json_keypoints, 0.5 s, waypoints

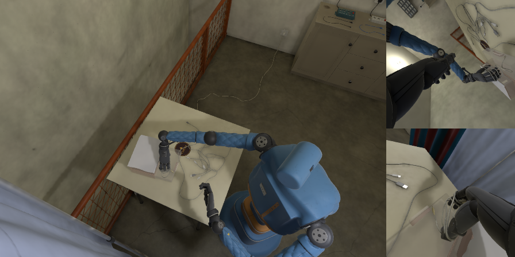R 570 -480 847, 0 0 -100, 38 93 0, 59, tips 16 8 121, 27 83 125, 6 84 124, -16 84 121. L 486 -184 1025, 62 -79 0, 79 62 0, 0, tips 67 -95 79, 27 -80 104, 6 -85 111, -16 -79 105. Camera 690 181 2377, -21 -48 -85, -93 37 3
{"right": {"points": [569.9, -480.9, 966.6, 554.8, -517.0, 846.5, 584.5, -443.7, 846.7], "thumb": [16.1, 8.2, 121.1], "index": [26.9, 83.3, 124.8], "middle": [5.6, 84.3, 124.3], "ring": [-15.9, 84.0, 121.0]}, "left": {"points": [412.0, -89.1, 1024.7, 493.9, -177.4, 1024.8, 478.1, -189.8, 1024.8], "thumb": [66.7, -95.2, 79.2], "index": [27.2, -80.5, 104.2], "middle": [5.6, -84.5, 110.7], "ring": [-15.8, -79.0, 105.4]}}

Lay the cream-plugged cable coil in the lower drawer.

{"right": {"points": [558.4, -494.1, 966.6, 541.5, -534.2, 846.2, 575.1, -451.8, 847.0], "thumb": [19.0, -1.6, 119.9], "index": [27.0, 83.7, 124.5], "middle": [5.6, 84.2, 125.3], "ring": [-16.9, 94.3, 120.3]}, "left": {"points": [412.7, -89.0, 1025.6, 494.7, -177.2, 1025.6, 479.0, -189.5, 1025.7], "index": [27.3, -80.6, 104.2], "middle": [5.6, -84.3, 111.2], "ring": [-15.8, -79.2, 105.5]}}
